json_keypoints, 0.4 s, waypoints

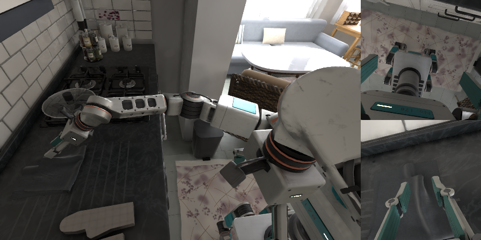R 976 -343 980, 76 1 -65, 0 -100 -1, 43. L 419 -13 1151, 0 0 -100, 0 -100 0, 144. Camera 601 115 1529, -14 -71 -69, -99 14 6
{"right": {"points": [885.0, -343.6, 1057.8, 976.4, -311.3, 980.3, 976.5, -374.6, 979.9]}, "left": {"points": [418.9, -13.0, 1271.3, 419.2, -95.3, 1151.5, 418.8, 68.7, 1151.2]}}

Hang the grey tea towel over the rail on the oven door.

{"right": {"points": [905.3, -338.5, 1026.9, 996.9, -306.2, 949.6, 996.9, -369.5, 949.1]}, "left": {"points": [419.2, -13.0, 1271.2, 419.4, -95.2, 1151.4, 419.1, 68.8, 1151.0]}}
